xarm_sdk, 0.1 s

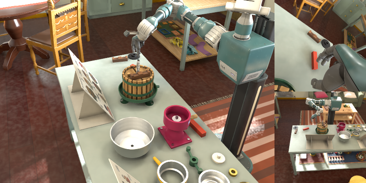R 458 -414 228, 0 0 -100, -8 -100 0, 43, tips 15 18 124, 24 76 126, 6 75 125, -10 40 66, -22 39 59. Base. Camera 1007 875 980, -32 -74 -60, -92 39 1
arm.set_servo_cartesian([457.6, -413.7, 228.1, -179.8, -0.1, -4.6])
arm.set_gripper_position(378)
arm.move_thumb(14.8, 17.9, 124.4)
arm.move_index(23.8, 75.8, 125.8)
arm.move_middle(5.9, 75.5, 125.1)
arm.move_ring(-10.2, 40.0, 66.1)
arm.move_little(-21.6, 39.4, 59.1)
base.move(0.0, 0.0, 0.0)

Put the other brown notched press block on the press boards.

arm.set_servo_cartesian([452.0, -463.7, 201.7, -180.2, -0.1, -5.6])
arm.set_gripper_position(381)
arm.move_thumb(14.9, 18.1, 124.4)
arm.move_index(23.7, 75.9, 125.8)
arm.move_middle(5.8, 75.6, 125.0)
arm.move_ring(-10.3, 40.1, 65.7)
arm.move_little(-21.5, 39.7, 59.2)
